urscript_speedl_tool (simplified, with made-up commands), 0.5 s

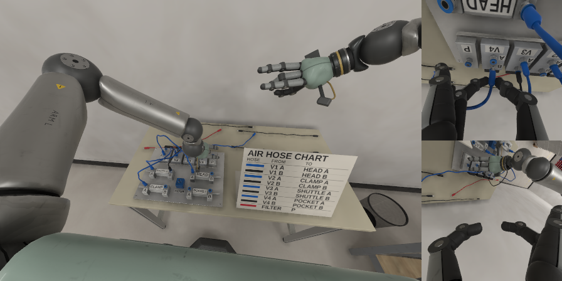R 195 238 409, -74 62 27, -67 -59 -46, 31, tips 0 -25 129, 23 102 130, 0 23 130, -23 102 129. L -49 583 424, 6 85 52, -100 1 9, 7, tips 0 13 145, 23 -84 143, 0 -11 147, -23 -78 145. Base. Head 6 49. Camera 1553, 0 76 65, 100 0 0

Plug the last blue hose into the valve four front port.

right: speedl(in_tool([0.000, 0.000, 0.001, 0.00, 0.00, 0.00]), a=5)
right: rq_move(192)
right: set_thumb([0.000, 0.000, 0.000])
right: set_index([0.000, 0.000, 0.000])
right: set_middle([0.000, 0.000, 0.000])
right: set_ring([0.000, 0.000, 0.000])
left: speedl(in_tool([0.011, 0.003, 0.014, 0.05, -0.28, -0.03]), a=5)
left: rq_move(255)
left: set_thumb([0.000, 0.000, 0.000])
left: set_index([0.000, 0.000, 0.000])
left: set_middle([0.000, 0.000, 0.000])
left: set_ring([0.000, 0.000, 0.000])
set_base([0.000, 0.000, 0.000])
set_head([0.00, 0.00])
